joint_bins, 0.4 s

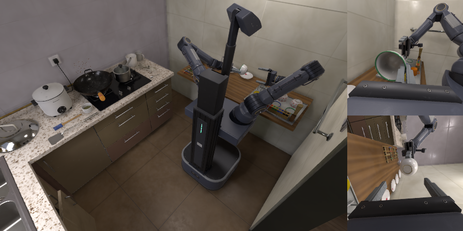R joints 25 37 17 109 59 66 -49, 436 -57 938, 2 99 -13, 2 13 99, 103. L joints 66 43 56 128 53 43 37, 383 83 938, 23 -97 -5, -97 -23 0, 4. Torso joints 422. Base. Camera -914 -439 1782, 49 50 -72, 69 -73 -3

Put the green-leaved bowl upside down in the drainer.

132 143 138 137 144 129 104 239 125 137 129 129 132 124 122 1 128 128 128 128
